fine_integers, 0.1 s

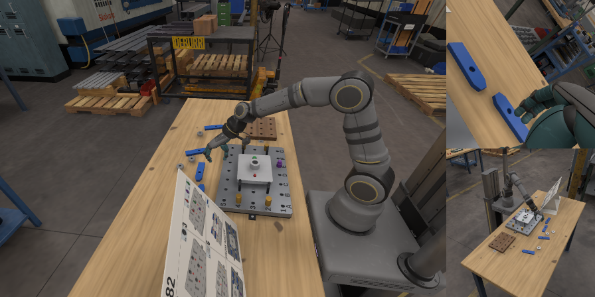R 518 -153 85, -1 -4 -100, 97 23 -2, 43, tips 13 12 104, 18 67 105, 3 67 106. Base. Camera 408 481 633, 11 -78 -61, -99 -13 -1
51796,-15330,8481,19405,24484,-614,4254,1275,1200,10427,1774,6678,10509,335,6750,10566,0,0,0

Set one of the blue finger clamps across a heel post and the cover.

57323,-15529,5347,20843,23323,-150,4298,1282,1163,10429,1771,6699,10510,333,6660,10485,2,2,0
